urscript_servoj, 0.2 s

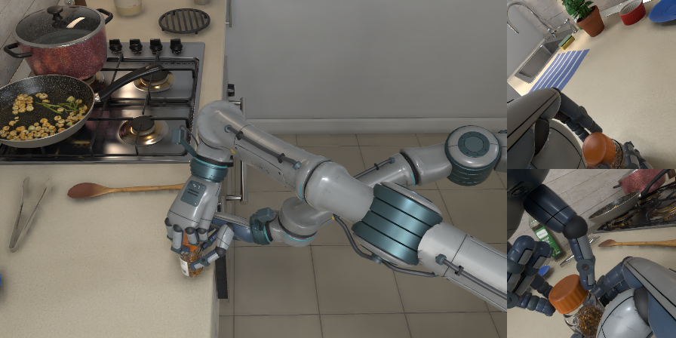R joints 83 -21 65 35 12 22 -16, 687 313 52, 26 89 -39, 96 -28 0, 33, tips 15 17 122, 21 65 123, 3 67 123, -13 67 119, -28 62 108. L joints 110 15 41 40 63 115 -105, 679 317 103, 1 0 -100, 14 -99 0, 31, tips 14 -20 122, 24 -65 123, 6 -65 123, -8 -28 67, -17 -31 58. Torso joints 801. Camera 255 701 810, 42 -59 -69, -81 -59 1
servoj([1.4453, -0.3654, 1.1405, 0.6087, 0.2112, 0.3912, -0.2879]) # right
rq_move(164) # right
set_thumb([0.015, 0.017, 0.122]) # right
set_index([0.021, 0.065, 0.123]) # right
set_middle([0.003, 0.067, 0.123]) # right
set_ring([-0.013, 0.067, 0.119]) # right
set_little([-0.028, 0.062, 0.108]) # right
servoj([1.9185, 0.2560, 0.7143, 0.6968, 1.1075, 2.0088, -1.8393]) # left
rq_move(171) # left
set_thumb([0.014, -0.020, 0.122]) # left
set_index([0.024, -0.065, 0.123]) # left
set_middle([0.006, -0.065, 0.123]) # left
set_ring([-0.008, -0.028, 0.067]) # left
set_little([-0.017, -0.031, 0.058]) # left
set_torso([0.801])

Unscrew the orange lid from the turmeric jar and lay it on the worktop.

servoj([1.4471, -0.3617, 1.1407, 0.6148, 0.2084, 0.3950, -0.2864]) # right
rq_move(205) # right
set_thumb([0.017, 0.051, 0.111]) # right
set_index([0.020, 0.050, 0.118]) # right
set_middle([0.004, 0.053, 0.118]) # right
set_ring([-0.013, 0.064, 0.119]) # right
servoj([1.8197, 0.1471, 0.6581, 0.4354, 1.1186, 2.1501, -1.9225]) # left
rq_move(212) # left
set_thumb([0.019, -0.052, 0.110]) # left
set_index([0.021, -0.047, 0.118]) # left
set_middle([0.005, -0.049, 0.115]) # left
set_ring([-0.009, -0.028, 0.065]) # left
set_little([-0.016, -0.031, 0.058]) # left
